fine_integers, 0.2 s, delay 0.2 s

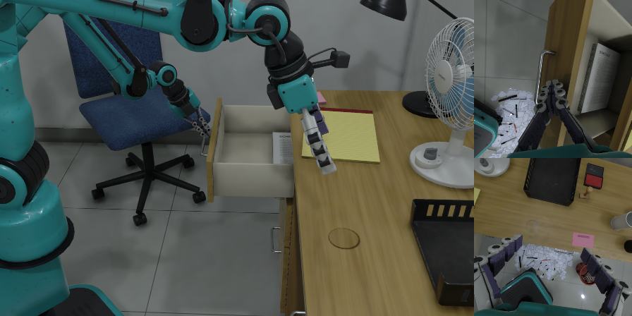R 438 -586 1044, 30 -30 -91, -71 -70 0, 114. L 690 70 700, 45 -17 -87, 82 -31 48, 0. Camera -178 -1036 1519, 56 62 -55, 74 -67 -1
43782,-58580,104389,26898,-11206,5980,11400,69023,7003,69990,22192,15367,4001,0

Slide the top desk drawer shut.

43785,-58569,104381,26906,-11206,5979,11398,76452,-605,69999,21577,14875,4517,0
